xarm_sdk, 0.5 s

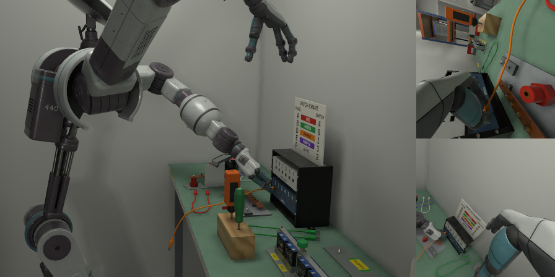R 500 -334 1456, 0 0 -100, 100 0 0, 119, tips 21 -14 152, 30 130 154, 6 130 155. L 693 -119 956, 67 -27 -69, 34 94 -3, 6, tips 22 -40 153, 25 -77 155, 9 -55 88. Base. Camera -346 -1419 1470, 50 85 -19, 86 -50 2
right.set_servo_cartesian([500.1, -333.8, 1456.2, -179.8, 0.1, 90.0])
right.set_gripper_position(850)
right.move_thumb(21.3, -13.6, 151.9)
right.move_index(30.0, 129.6, 153.6)
right.move_middle(5.7, 130.3, 154.5)
left.set_servo_cartesian([692.9, -119.4, 956.4, -177.1, 46.4, 162.0])
left.set_gripper_position(41)
left.move_thumb(22.3, -39.8, 153.5)
left.move_index(24.8, -76.8, 155.4)
left.move_middle(8.7, -55.0, 88.3)
base.move(0.0, 0.0, 0.0)

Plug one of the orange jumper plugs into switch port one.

right.set_servo_cartesian([500.1, -333.7, 1456.5, -179.9, 0.1, 90.0])
left.set_servo_cartesian([689.8, -118.5, 953.2, -177.5, 47.9, 161.4])
left.set_gripper_position(36)
left.move_thumb(22.4, -40.3, 153.0)
left.move_index(24.8, -76.5, 155.3)
left.move_middle(8.7, -54.6, 92.2)
base.move(0.2, 0.0, 0.0)
